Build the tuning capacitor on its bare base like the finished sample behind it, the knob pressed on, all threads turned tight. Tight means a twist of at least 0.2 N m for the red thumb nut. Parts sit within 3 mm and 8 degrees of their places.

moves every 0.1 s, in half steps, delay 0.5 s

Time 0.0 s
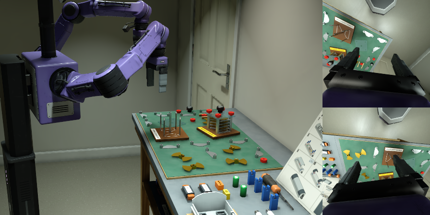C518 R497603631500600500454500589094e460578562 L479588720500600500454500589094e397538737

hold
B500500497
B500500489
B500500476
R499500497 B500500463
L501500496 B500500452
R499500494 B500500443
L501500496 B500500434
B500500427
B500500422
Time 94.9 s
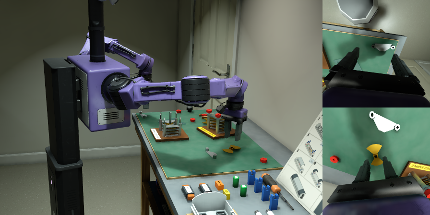C518 R577654628500600500424500565038e530584560 L481653733500600499476501597094e411580778

R498524499
R498548499
R499562497
R501554498
R500534500
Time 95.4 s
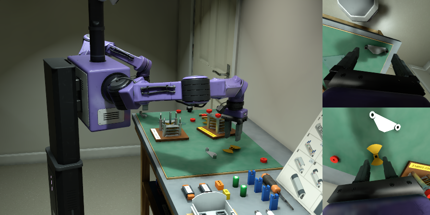C518 R577654628500600500424500565038e530584560 L480655736500600500470500595094e410581778

hold
hold
R500500500500500500469
hold
hold
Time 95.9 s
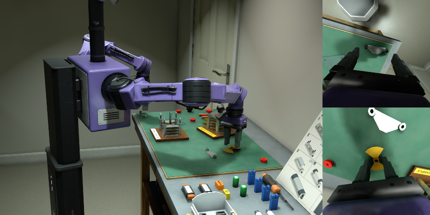C518 R577664628500600500424500565038e531587561 L480655736500600500470500595094e410581778

hold
R500496500
R500478500
R497456501
R488436507500494500500
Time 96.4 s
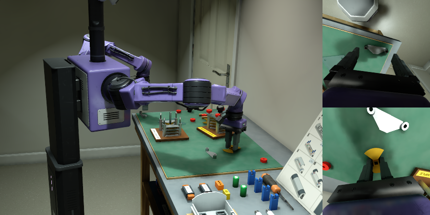C518 R577665628500600500424500565015e531587562 L480655736500600500470500595094e410581778

R472428517500488500500e491480492
R445432535500478500500e491480492
R421438550500470500500e496482499 L499500502
R401448562500460500500
R391454567499454502500
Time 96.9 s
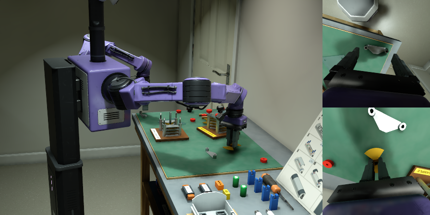C518 R576659628500600500423500564015e530585561 L480655736500600500470500595094e410581778

R387458569499450502500
R386462570499448502500
R387464572502448501500e512470544
R386466573502448501500e513470552
R385466572501450503500e514470562
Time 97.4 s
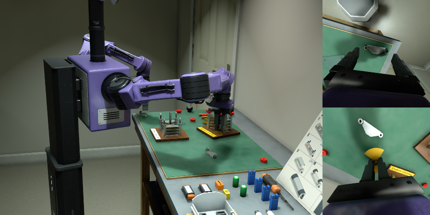C518 R560646639501600500410501544015e529580561 L479655736500600500470500595094e410581778

R385468572499452502500e513466571
R392472568499456502500
R401478562502462501500
R422488549502472501500
R442498536502482501500
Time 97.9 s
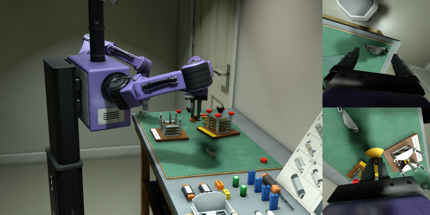C518 R535638654501600500400501507015e531573571 L479655736500600500470500595094e410581778

R467502521
hold
hold
hold
R501504498
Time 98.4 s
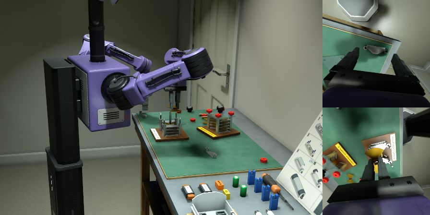C518 R515634666501600499402501481015e532566585 L479655736500600500470500595094e410581778

R501510498500498500500
R498516499e507514500
R498518499
R500516500
R500516500
R500524500
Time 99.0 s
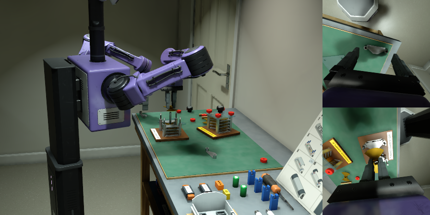C518 R513635667500600500402500480015e533566587 L479655736500600500470500595094e410581778

R500538500
R498550499
R498556499e513530509
R498552499
R498540499
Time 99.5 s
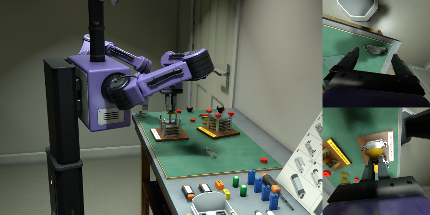C518 R513639667501600500402500479015e534569588 L479655736500600500470500595094e410581778

R498522499
hold
R498502499
R498500499500500500515
hold
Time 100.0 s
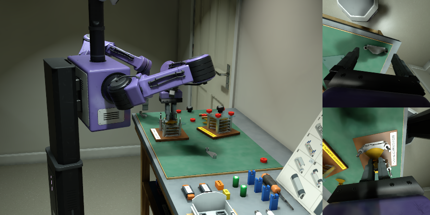C518 R513650667500600500402500479015e536574590 L480655736500600500470500595094e410581778

hold
hold
hold
hold
R500480500 L500522500
